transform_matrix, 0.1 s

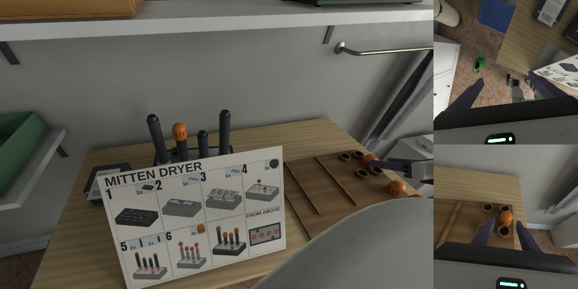R 206 -808 66, 70 -31 -64, -41 -91 0, 61. L 381 260 276, 0 0 -100, 20 -98 0, 128. Base. Head -32 42. Camera 141 -44 569, 63 -39 -67, -53 -85 0
right matrix: 0.591 -0.406 0.697 0.206 -0.259 -0.914 -0.313 -0.808 0.764 0.004 -0.645 0.066; gripper: 0.061
left matrix: 0.980 0.198 -0.001 0.381 0.198 -0.980 0.001 0.260 -0.001 -0.001 -1.000 0.276; gripper: 0.128
base: 0.000 0.000 0.000
head: -0.559 0.734

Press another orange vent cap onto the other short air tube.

right matrix: 0.591 -0.406 0.697 0.211 -0.259 -0.914 -0.313 -0.809 0.764 0.005 -0.645 0.061
